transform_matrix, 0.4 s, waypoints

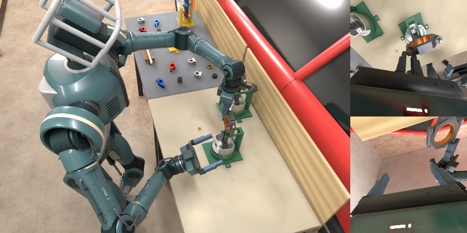R 486 -70 236, 88 30 37, -33 94 2, 110. L 531 117 258, -1 -1 -100, -31 -95 1, 13. Base. Camera 392 -716 1170, -5 65 -76, 100 9 0
right matrix: 0.345 -0.334 0.877 0.486 0.140 0.943 0.303 -0.070 -0.928 0.019 0.372 0.236; gripper: 0.110
left matrix: 0.951 -0.309 -0.005 0.531 -0.309 -0.951 -0.011 0.117 -0.001 0.012 -1.000 0.258; gripper: 0.013
base: 0.000 0.000 0.000

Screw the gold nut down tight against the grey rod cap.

right matrix: 0.346 -0.334 0.877 0.487 0.140 0.943 0.303 -0.071 -0.928 0.018 0.372 0.236
left matrix: 0.316 -0.949 -0.010 0.534 -0.949 -0.316 -0.015 0.118 0.012 0.014 -1.000 0.258; gripper: 0.008
